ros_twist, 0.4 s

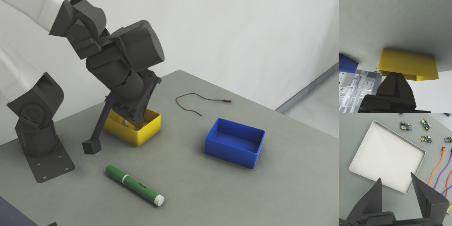R 333 -301 108, 44 9 -89, 69 -67 27, 75. L 247 235 20, 58 18 -80, -31 95 -1, 0. Camera 3 -224 394, 48 68 -55, 83 -56 2

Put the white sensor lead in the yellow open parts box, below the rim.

right_twist: {linear: {x: 0.000, y: 0.000, z: 0.000}, angular: {x: 0.00, y: 0.00, z: 0.00}}
right_gripper: {position: 0.075}
left_twist: {linear: {x: -0.001, y: 0.001, z: -0.003}, angular: {x: 0.01, y: 0.01, z: 0.00}}
left_gripper: {position: 0.015}
